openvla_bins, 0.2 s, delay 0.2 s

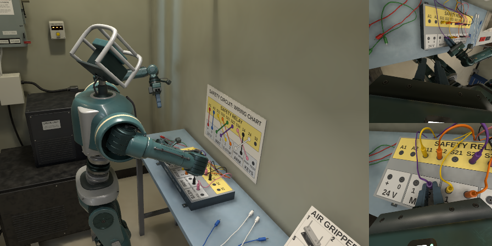R -30 210 1592, 43 47 78, 75 30 -59, 12. L -146 -101 1723, 18 98 -9, 16 -12 -98, 21. Base. Camera 1774, 3 -91 -42

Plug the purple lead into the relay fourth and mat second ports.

128 123 126 128 128 128 64 128 128 128 128 128 128 49 128 128 128
